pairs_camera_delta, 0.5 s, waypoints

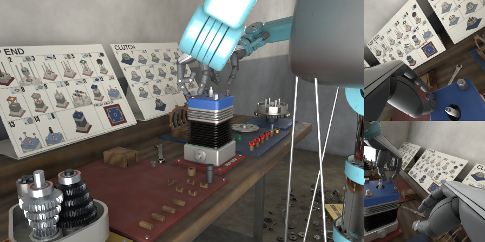R 135 -132 1097, -13 95 -27, -98 -16 -9, 21, tips 15 29 125, 21 65 125, 4 65 125. L 30 -84 929, 2 97 25, 96 5 -27, 12, tips 15 -28 124, 15 -66 125, 7 -43 74. Base. Camera 340, -1 -97 -23

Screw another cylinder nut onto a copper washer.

R: position x=+0 y=+0 z=+0 rotation rx=+0.2 ry=+0.1 rz=+0.0 grip=-1 thumb thumb_x=+1 thumb_y=+1 thumb_z=+0 index index_x=+0 index_y=+0 index_z=+0 middle middle_x=+0 middle_y=+0 middle_z=+0 | L: position x=+1 y=+0 z=+0 rotation rx=-1.2 ry=-12.0 rz=-2.7 grip=+1 thumb thumb_x=+0 thumb_y=+0 thumb_z=+0 index index_x=+0 index_y=+0 index_z=+0 middle middle_x=+0 middle_y=+0 middle_z=+0 | base forward=+0 left=+0 turn_left=+0.0
